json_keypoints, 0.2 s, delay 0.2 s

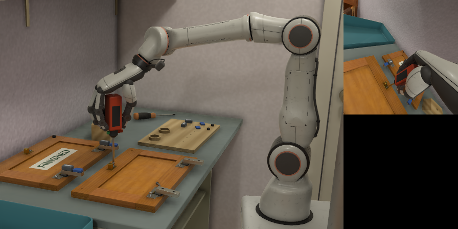R 593 -29 962, 4 -1 -100, 96 28 4, 35, tips 8 38 175, 31 90 178, 7 99 179, -17 87 173, -40 90 155. Camera 274 1383 1391, 10 -96 -26, -99 -11 3
{"arm": {"points": [588.4, -27.7, 1081.9, 566.6, -36.2, 961.0, 619.4, -20.9, 962.9], "thumb": [7.7, 38.1, 174.8], "index": [30.7, 90.1, 177.8], "middle": [7.4, 98.8, 178.7], "ring": [-17.3, 87.3, 172.6], "little": [-39.5, 89.8, 155.0]}}

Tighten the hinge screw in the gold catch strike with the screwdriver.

{"arm": {"points": [587.7, -27.8, 1070.6, 573.3, -34.1, 949.9, 611.9, -22.8, 951.4], "thumb": [15.6, 73.0, 163.9], "index": [29.4, 71.5, 171.1], "middle": [7.0, 82.3, 173.1]}}
